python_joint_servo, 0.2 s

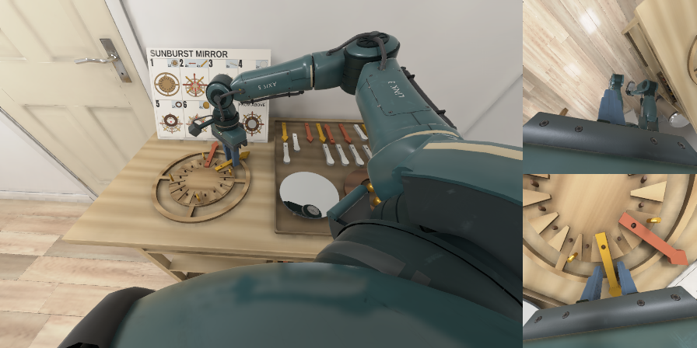R joints 107 45 -114 97 -79 77 -46, 485 -230 823, 1 0 -100, 100 8 1, 28. L joints 134 63 -109 125 -61 96 -122, 328 247 975, -2 -1 -100, -3 -100 1, 0. Torso joints 260. Base. Head -37 46. Camera 94 -49 1189, 56 -42 -72, -61 -80 0
right.servo_j([1.869, 0.788, -1.990, 1.694, -1.387, 1.342, -0.809])
right.gripper.move(0.028)
left.servo_j([2.347, 1.103, -1.905, 2.176, -1.067, 1.682, -2.122])
left.gripper.move(0.000)
torso.move(0.260)
base.move(0.000, 0.000, 0.000)
head.move(-0.650, 0.799)

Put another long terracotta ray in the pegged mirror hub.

right.servo_j([1.871, 0.789, -1.988, 1.694, -1.384, 1.344, -0.812])
right.gripper.move(0.029)
